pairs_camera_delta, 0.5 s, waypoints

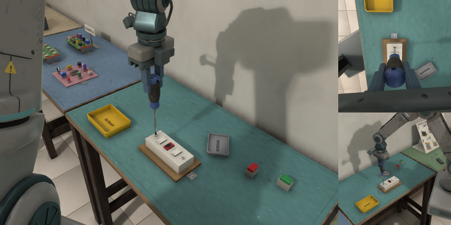R -42 -71 699, -1 79 62, 69 -45 58, 31. Base. Camera 589, 2 -79 -61

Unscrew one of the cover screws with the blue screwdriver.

position x=-2 y=+7 z=-4 rotation rx=+0.6 ry=-54.6 rz=-42.3 grip=-9 | base forward=+0 left=+0 turn_left=+0.0
